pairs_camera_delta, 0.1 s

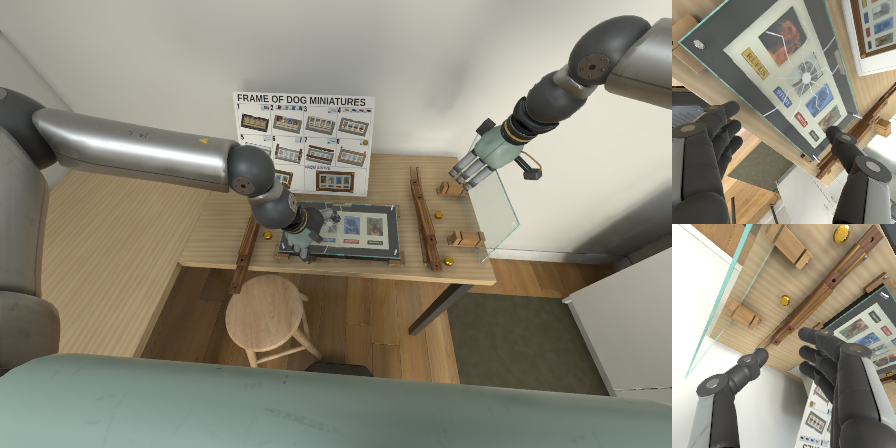R 327 -126 622, -10 33 94, -77 57 -28, 35, tips 0 -27 145, 23 25 147, 0 25 147, -23 25 147. L -39 31 650, 29 26 92, 66 -75 0, 100, tips 0 59 145, 23 -58 147, 0 -58 147, -23 -58 147. Base. Head 4 54. Camera 646, 0 -58 -82

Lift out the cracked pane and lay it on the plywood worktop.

R: position x=+23 y=-8 z=-12 rotation rx=+5.5 ry=+8.0 rz=+20.0 grip=-1 thumb thumb_x=+0 thumb_y=+0 thumb_z=+0 index index_x=+0 index_y=+0 index_z=+0 middle middle_x=+0 middle_y=+0 middle_z=+0 ring ring_x=+0 ring_y=+0 ring_z=+0 | L: position x=+36 y=+8 z=-5 rotation rx=+1.9 ry=-1.4 rz=-8.8 grip=+1 thumb thumb_x=+0 thumb_y=+0 thumb_z=+0 index index_x=+0 index_y=+0 index_z=+0 middle middle_x=+0 middle_y=+0 middle_z=+0 ring ring_x=+0 ring_y=+0 ring_z=+0 | base forward=+0 left=+0 turn_left=+0.0 | head pan=-0.1 tilt=-0.1
